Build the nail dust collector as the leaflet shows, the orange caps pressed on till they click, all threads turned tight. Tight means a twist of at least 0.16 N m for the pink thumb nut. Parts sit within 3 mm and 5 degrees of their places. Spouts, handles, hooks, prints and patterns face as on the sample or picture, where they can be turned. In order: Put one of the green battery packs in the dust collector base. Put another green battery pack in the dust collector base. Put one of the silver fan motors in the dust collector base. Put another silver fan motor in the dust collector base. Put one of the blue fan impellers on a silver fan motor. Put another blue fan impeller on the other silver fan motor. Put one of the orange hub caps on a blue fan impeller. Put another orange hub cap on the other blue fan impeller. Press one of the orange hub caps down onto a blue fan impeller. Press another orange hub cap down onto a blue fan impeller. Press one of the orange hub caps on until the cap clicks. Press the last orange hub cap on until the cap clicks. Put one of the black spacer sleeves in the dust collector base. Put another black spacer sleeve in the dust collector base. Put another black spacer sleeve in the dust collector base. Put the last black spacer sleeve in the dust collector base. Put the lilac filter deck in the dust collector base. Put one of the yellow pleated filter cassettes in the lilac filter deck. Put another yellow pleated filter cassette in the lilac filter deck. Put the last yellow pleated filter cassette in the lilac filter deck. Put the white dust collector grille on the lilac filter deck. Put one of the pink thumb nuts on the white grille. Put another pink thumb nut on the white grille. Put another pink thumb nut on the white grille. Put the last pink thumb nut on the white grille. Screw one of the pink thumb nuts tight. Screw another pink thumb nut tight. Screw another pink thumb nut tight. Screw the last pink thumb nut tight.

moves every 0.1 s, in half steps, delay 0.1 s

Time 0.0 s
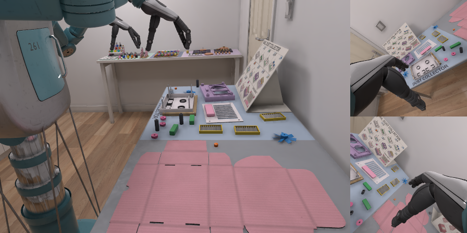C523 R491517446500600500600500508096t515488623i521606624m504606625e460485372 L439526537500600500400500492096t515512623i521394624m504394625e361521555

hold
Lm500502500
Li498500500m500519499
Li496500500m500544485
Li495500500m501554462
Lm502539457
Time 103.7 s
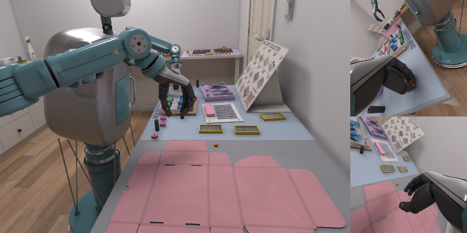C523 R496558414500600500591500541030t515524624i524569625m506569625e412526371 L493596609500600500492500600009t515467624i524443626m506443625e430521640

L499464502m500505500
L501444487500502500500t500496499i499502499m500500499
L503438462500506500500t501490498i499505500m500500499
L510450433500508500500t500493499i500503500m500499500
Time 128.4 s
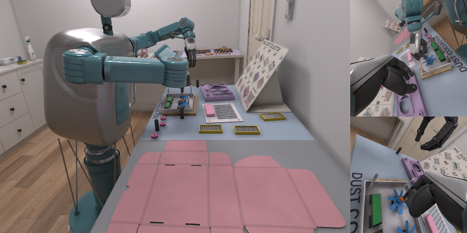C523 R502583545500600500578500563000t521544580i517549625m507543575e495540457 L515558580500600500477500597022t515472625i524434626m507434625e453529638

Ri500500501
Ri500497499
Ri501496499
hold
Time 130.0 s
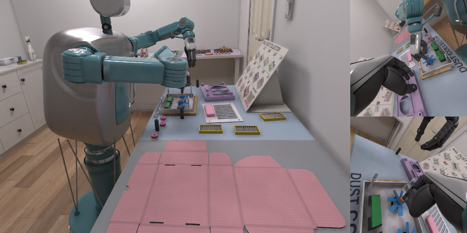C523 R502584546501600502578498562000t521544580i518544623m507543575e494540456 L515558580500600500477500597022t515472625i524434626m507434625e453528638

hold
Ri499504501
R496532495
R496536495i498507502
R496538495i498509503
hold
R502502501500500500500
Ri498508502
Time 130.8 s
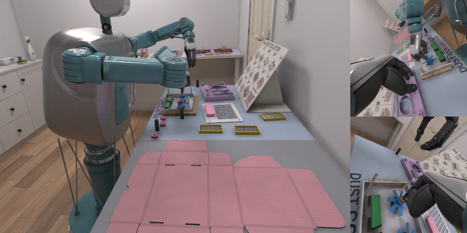C523 R502584546502600502578497563000t521544580i518544623m507543575e494540456 L515558580501600500477500597022t515472625i524434626m507434625e453528638

Ri498508502
Ri499504501
Ri499505502
R501506498
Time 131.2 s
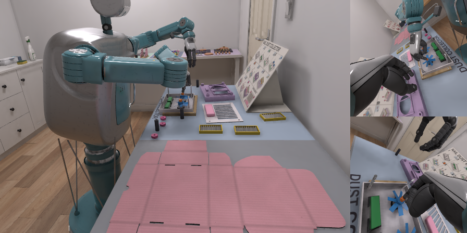C523 R502583546502600503578497563000t521544580i517549624m507543575e495540456 L515558580501600500477500597022t515472625i524434626m507434625e453528638

R497494493i499503501
R495484490i499503501
R497484493i500499500
Ri500497499
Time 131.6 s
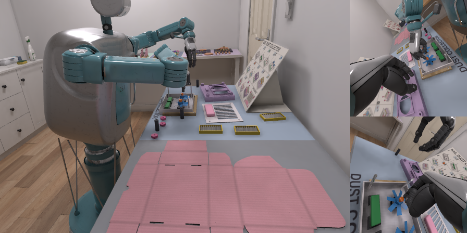C523 R502582545502600502578497563000t521544580i517552626m507543575e495540456 L515558580500600500477500597022t515472625i524434626m507434625e453528638

R500500500i501496499
hold
hold
hold
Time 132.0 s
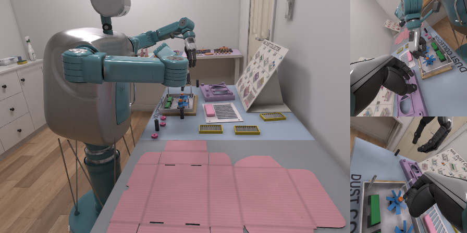C523 R502581544502600502578497562000t521544580i517548625m507543575e495539455 L515558580500600500477500597022t515472625i524434626m507434625e453528638

R500500500
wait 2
R499510502
R498520503
R499524502
R500522500
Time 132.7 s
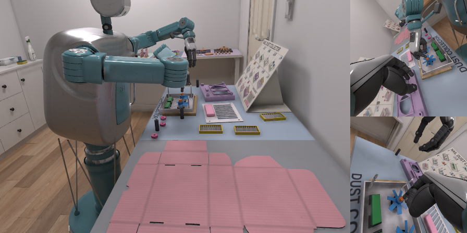C523 R501583545502600502578497562000t521544580i518548625m507543575e495540456 L515558580500600500477500597022t515472625i524434626m507434625e453528638

R500526500
R498532499
R498532496i499502501
Ri499504501
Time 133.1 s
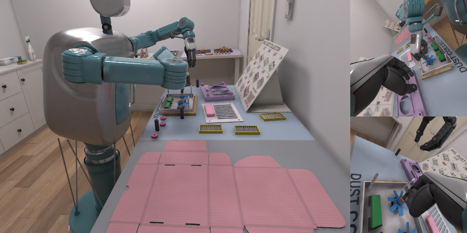C523 R502584546503600504578496562000t521544580i518545624m507543575e494541456 L515558580501600500477500597022t515472625i524434626m507434625e453528638

Ri499504501
Ri499503501
Ri499503501
R496532495
R496536495i499505502
R496538495
Ri499506502
hold
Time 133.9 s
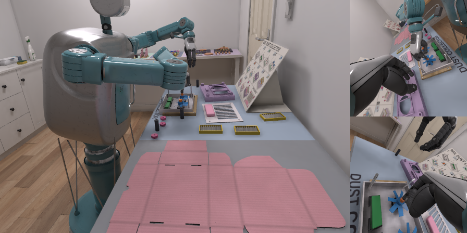C523 R502584546503600504578495562000t521544580i518544623m507543575e494542456 L515558580501600500477500597022t515472625i524434626m507434625e453528638

Ri499507502
R496528495
R496508495i498510503e502492501
R498490496
R499476497
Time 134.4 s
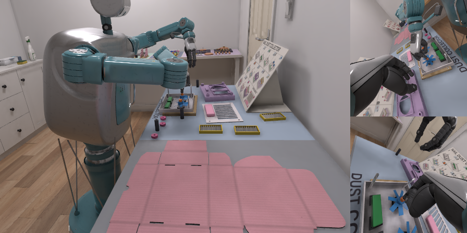C523 R502584545502600503578497563000t521544580i517547624m507543575e495541456 L515558580500600500477500597022t515472625i524434626m507434625e453528638

R500474500i499504501
R500484500i500498499
Ri501497499
Ri500498499
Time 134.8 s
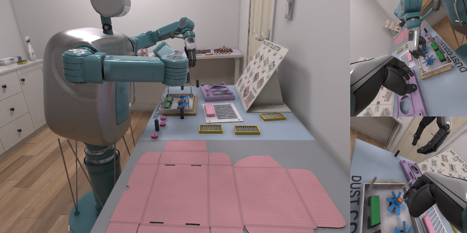C523 R502580545502600502578497563000t521544580i517548625m507543575e495538456 L515558580500600500477500597022t515472625i524434626m507434625e453528638

Ri500502501
Ri500502501
hold
hold
R500488500e503476499
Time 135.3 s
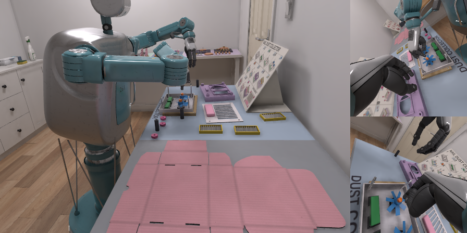C523 R502580545502600502578497563000t521544580i518548625m507543575e495538456 L515558580500600500477500597022t515472625i524434626m507434625e453528638

R500474500e503456499
R500472500e503462499
R500478500
R500488500
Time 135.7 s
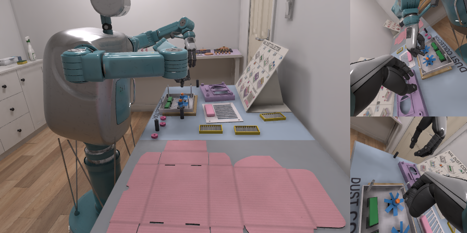C523 R501576545502600502578497563000t521544580i518548625m507543575e495532456 L515558580500600500477500597022t515472625i524434626m507434625e453528638

hold
hold
hold
hold
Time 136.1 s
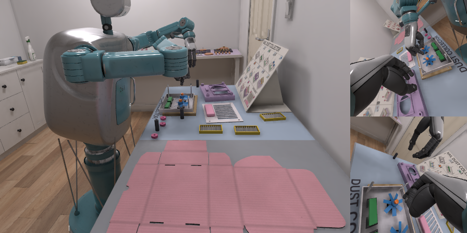C523 R501574545502600502578497563000t521544580i518548625m507543575e495531456 L515558580500600500477500597022t515472625i524434626m507434625e453528638

Rt500500502i499503501
Rt499498518i499517504m499501511
Rt497481538i501533504m498513533
Rt496458540i502547500m499544547
Rt496449523i505540496m501557536
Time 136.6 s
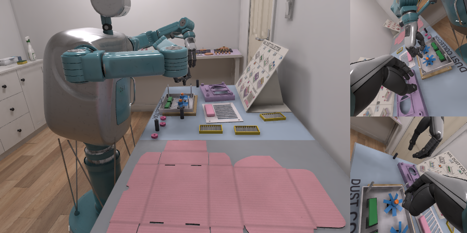C523 R501574545502600502578497563010t519535610i517572629m505549600e495531456 L515558580500600500477500597022t515472625i524434626m507434625e453528638

Ri506526495m502546515
Rt499481497m501525501
hold
hold
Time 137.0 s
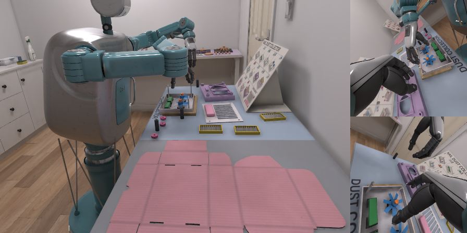C523 R501574545502600502578497563096t516490624i523602626m506605626e495531456 L515558580500600500477500597022t515472625i524434626m507434625e453528638

R499500502496500502500t500506501i501500500m500498500
R501502503495500504500t500513502i501494500m500492500
Rt500517501i500491500m500488500
Rt500513500i500491499m500488500
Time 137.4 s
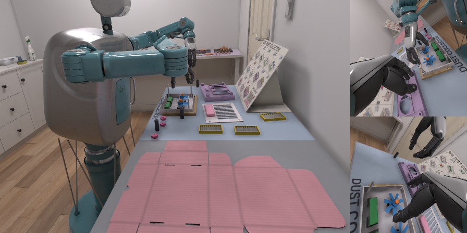C523 R501574545500600500578500562086t516497624i524597626m506601625e495531457 L515558580500600500477500597022t515472625i524434626m507434625e453528638

Rt500511500i500491499m500488500
Rt499512500i500489500m500488500
Rt500515500i500488500m500488500
Rt500512500i500488500m500488500
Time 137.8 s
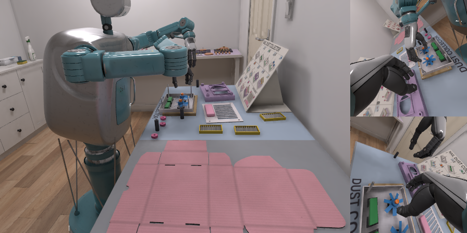C523 R501574545500600500578500563056t515514625i524584626m506585625e495531457 L515558580500600500477500597022t515472625i524434626m507434625e453528638

Rt500510500i500488500m500488500
Rt500507500i500488500m500488500
Rt500502500i500495500m500495500
Rt500502500i500496500m500495500
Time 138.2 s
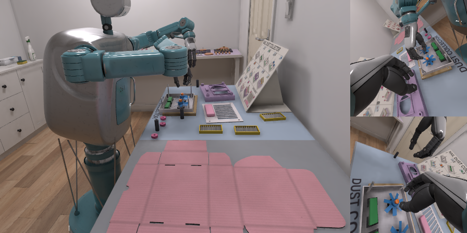C523 R501574545500600500578500563028t515526625i524569626m506570625e495531457 L515558580500600500477500597022t515472625i524434626m507434625e453528638

Rt500503499i500498499m500498499
Rt500501500i500498500m500498500
R500508500t500502500i500498500m500499500
R500516500t500506499i500497500m500497500
R500520500t500499500i500501500m500499500
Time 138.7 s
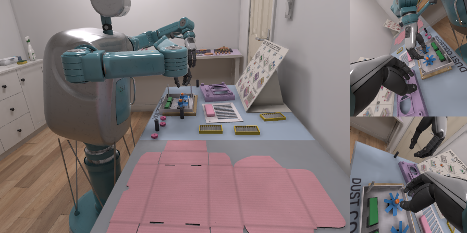C523 R501575545500600500578500563023t515528624i524566625m506567625e495531457 L515558580500600500477500597022t515472625i524434626m507434625e453528638

R497520501t500498500i500501500
R499518502
R500516500
R500510500
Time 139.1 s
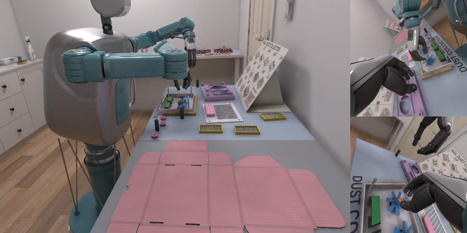C523 R501579545500600500578500563023t515528624i524566625m506566625e495533457 L515558580500600500477500597022t515472625i524434626m507434625e453528638

hold
hold
hold
R501516498
R501528498
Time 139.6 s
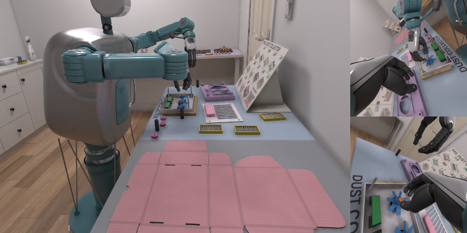C523 R501580545500600500578500563023t515527624i524566625m506566625e495534457 L515558580500600500477500597022t515472625i524434626m507434625e453528638

R501532498
R500526500
R500516500
hold
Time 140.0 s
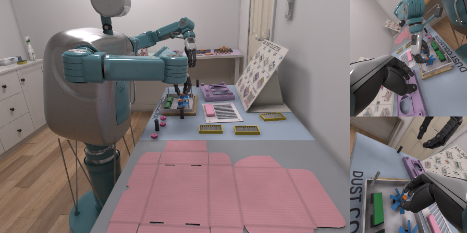C523 R501586545500600500578500563023t515527624i524566625m506566625e495538457 L515558580500600500477500597022t515472625i524434626m507434625e453528638

hold
Rt500502500i500497500m501498500
Rt500504500i500495500m501495500
Rt500504500i500495500m500495500
Rt500504500i500495500m500495500
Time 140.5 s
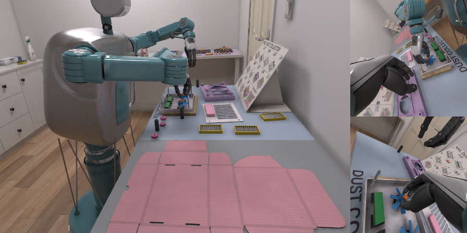C523 R501587545500600500578500563019t515529624i524563625m507564625e495538457 L515558580500600500477500597022t515472625i524434626m507434625e453528638

Rt500504500i500495500m500495500
Rt500504500i500495500m500495500
Rt500504500i500494500m500499500
Rt500499500i500494500m500500499
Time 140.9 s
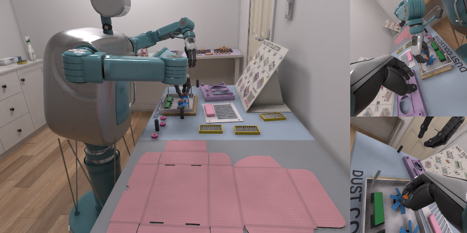C523 R502587545500600500578500563010t515533624i524558626m507559626e495538457 L515558580500600500477500597022t515472625i524434626m507434625e453528638

Rt500502499i499498499m500497499
Rt501506498i499498498m499495498
Rt501510497i499497498m499495498
Rt501509498
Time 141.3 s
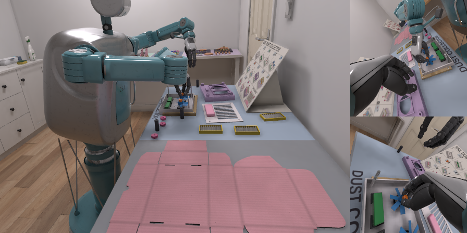C523 R502586545500600500578500563008t515533624i524556626m507558626e495538457 L515558580500600500477500597022t515472625i524434626m507434625e453528638

Rm500495498
Rt501507498i499496499
Rm500494498
hold
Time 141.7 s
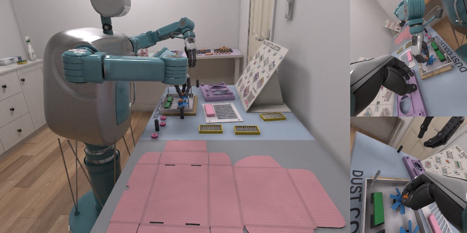C523 R502586545500600500578500563007t515535624i524556625m506558626e495538457 L515558580500600500477500597022t515472625i524434626m507434625e453528638

R497498501
R497494501
R499494502
R500496500
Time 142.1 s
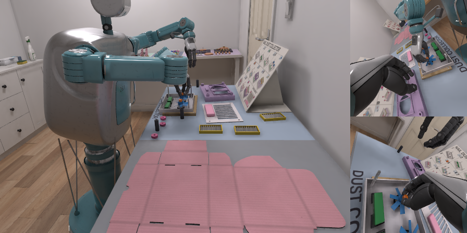C523 R501586545500600500578500562007t515535624i524556626m506558626e495538457 L515558580500600500477500597022t515472625i524434626m507434625e453528638

hold
hold
R500498500
hold
hold
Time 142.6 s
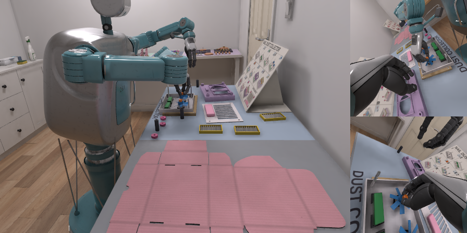C523 R501586545500600500578500563007t515535624i524556626m506558626e495538457 L515558580500600500477500597022t515472625i524434626m507434625e453528638

hold
R500502500
R500506500t501505499i499497499m500496498
R500506500t500502500i500499500m500499500
R500504500t500499500i500501500m500501500
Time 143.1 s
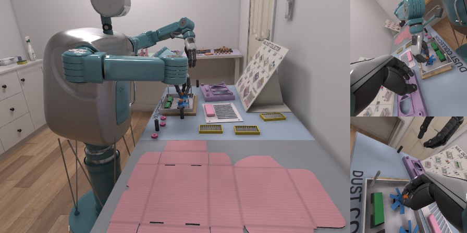C523 R501586545500600500578500563007t515534624i524556626m506558626e495538457 L515558580500600500477500597022t515472625i524434626m507434625e453528638

Rt500499500i500501500m500502500
Rt500498500i500502500m500502500
Rt500498500i500503500m500503500
R500502500t500495500i500508500m500506500
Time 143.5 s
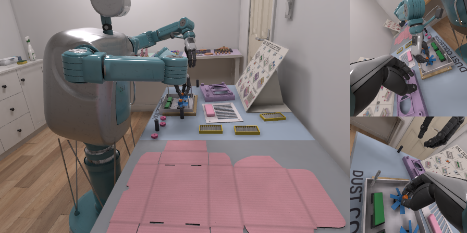C523 R501586545500600500578500563011t515532624i524557626m506560626e495538457 L515558580500600500477500597022t515472625i524434626m507434625e453528638

Ri500511500
Rt500498500
Ri500503500m500501499
R500494500i500499500
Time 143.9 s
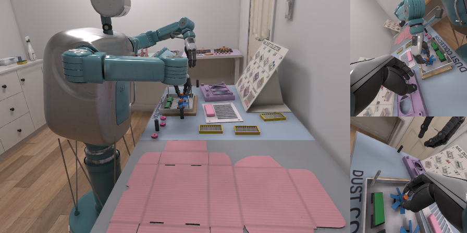C523 R501587545500600500578500563023t515529624i524567626m506566626e495538457 L515558580500600500477500597022t515472625i524434626m507434625e453528638

R499472497e502478497
R498454485t500499500m500501500e504468486
R495456452e507474455
R491472421e507486426
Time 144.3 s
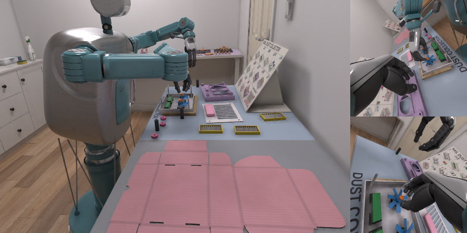C523 R501580543500600500578500563022t515528624i524566626m506566625e495535456 L515558580500600500477500597022t515472625i524434626m507434625e453528638

R489488405e502494411
R489498413
R494512439
R497520467
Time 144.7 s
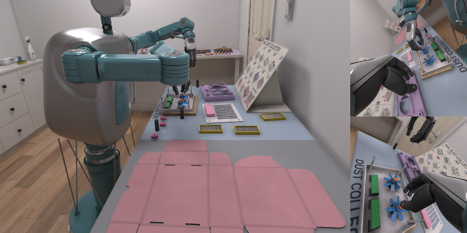C523 R499578525500600500578499563023t515528624i524566625m506566625e496533438 L515558580500600500477500597022t515472625i524434626m507434625e453528638

R497516486
hold
hold
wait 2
R503512499
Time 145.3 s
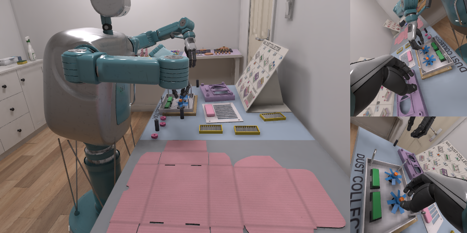C523 R498581522500600500578500563023t515528624i524566625m506566625e495535434 L515558580500600500477500597022t515472625i524434626m507434625e453528638

R503526499
R503528499
R500524500
R500514500
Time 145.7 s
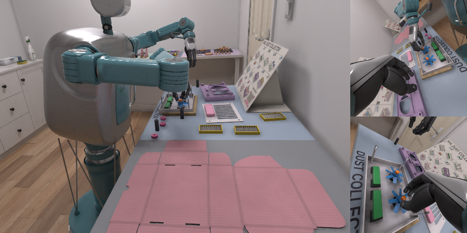C523 R499585522500600500578500563023t515528624i524566626m506566625e495537434 L515558580500600500477500597022t515472625i524434626m507434625e453528638

hold
hold
Rt500503500i500497500m500497500
Rt500505500i500494500m500495500
Rt500505500m500495500
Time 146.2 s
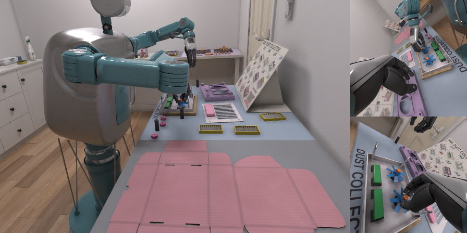C523 R499586522500600500578500563020t515529624i524564626m506565625e495539434 L515558580500600500477500597022t515472625i524434626m507434625e453528638

Rt500505500i500494500m500495500
Rt500505500i500494500m500495500
Rt500505500i500494500m500495500
Rt501500500i499493500m500500499
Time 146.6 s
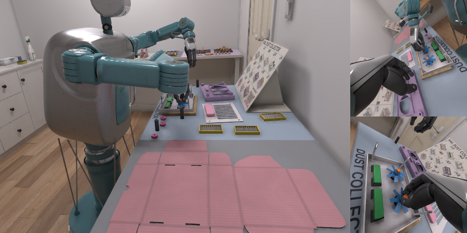C523 R499586522500600500578500563009t515534625i524557626m506559626e495539434 L515558580500600500477500597022t515472625i524434626m507434625e453528638

Rt501504499i499498499m500498499
Rt501508497i499497498m500496498
Rt501509497
Rt501507498i499498499
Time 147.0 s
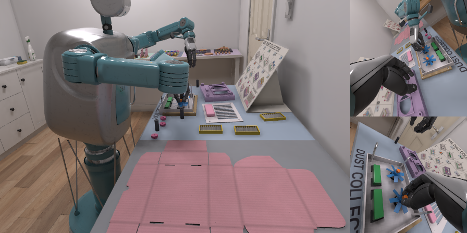C523 R499586522500600500578500563007t515535624i524556626m506559625e495539434 L515558580500600500477500597022t515472625i524434626m507434625e453528638

hold
Ri499497499
hold
hold
R500498500t501507498
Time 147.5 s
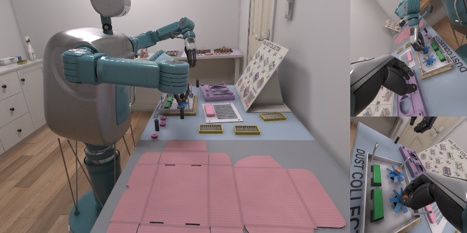C523 R499586522500600500578500563007t515535624i524556626m506559625e495539434 L515558580500600500477500597022t515472625i524434626m507434625e453528638

R500494500
R500494500
R500496500t501505499m500499500
hold
